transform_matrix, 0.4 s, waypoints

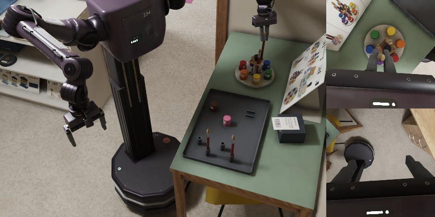R 424 -418 430, 0 0 -100, 0 -100 0, 110. L 263 624 241, 28 -13 -95, -42 -91 1, 12. Base. Camera 1310 -626 1447, -59 35 -73, 57 82 -8
right matrix: 1.000 0.001 -0.001 0.424 0.001 -1.000 0.000 -0.418 -0.001 0.000 -1.000 0.430; gripper: 0.110
left matrix: 0.866 -0.415 0.278 0.263 -0.393 -0.910 -0.135 0.624 0.309 0.007 -0.951 0.241; gripper: 0.012
base: 0.000 0.000 0.000

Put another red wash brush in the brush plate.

right matrix: 1.000 0.001 0.000 0.424 0.001 -1.000 0.000 -0.418 0.000 0.000 -1.000 0.430
left matrix: 0.867 -0.415 0.278 0.263 -0.393 -0.910 -0.134 0.625 0.308 0.007 -0.951 0.217; gripper: 0.009
